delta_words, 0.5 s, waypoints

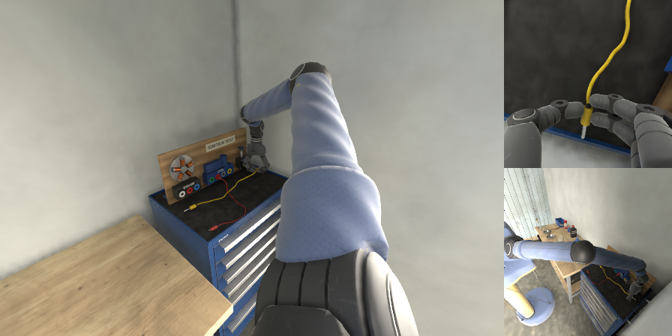R 24 567 1053, 0 100 0, -90 0 43, 8, tips 0 -17 158, 15 12 160, -15 15 160. Base. Head -64 27. Camera 602, 0 46 89, 100 0 0

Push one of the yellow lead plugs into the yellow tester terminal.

R right 1 up 16 near 2 ccw 39 close 8t500506497i500494497m500496498 B500500500
